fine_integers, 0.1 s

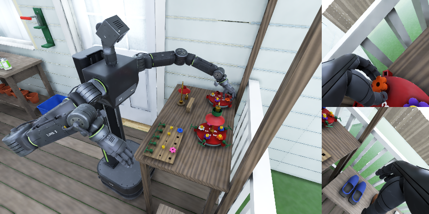R 402 -379 248, 0 0 -100, 99 17 0, 81, tips 13 -10 103, 18 89 104, 3 90 105, -11 90 102, -24 88 86. L 658 460 69, 4 0 -100, -100 0 -4, 31, tips 13 -17 104, 20 -61 105, 5 -61 105, -9 -36 47, -18 -35 43. Base. Camera 711 -630 774, -38 68 -62, 88 48 0
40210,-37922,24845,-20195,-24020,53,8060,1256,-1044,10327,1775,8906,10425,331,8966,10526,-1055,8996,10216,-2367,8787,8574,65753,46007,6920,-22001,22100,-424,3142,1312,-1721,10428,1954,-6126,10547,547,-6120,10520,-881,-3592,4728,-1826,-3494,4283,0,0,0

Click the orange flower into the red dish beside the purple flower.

40170,-37949,24846,-20190,-24013,40,8060,1252,-1034,10329,1776,8898,10428,330,8961,10529,-1056,8989,10218,-2367,8783,8577,65753,45978,6459,-22003,22094,-423,1596,1352,-2446,10316,1900,-5703,10409,545,-5828,10456,-852,-3569,4669,-1783,-3456,4314,-13,11,1
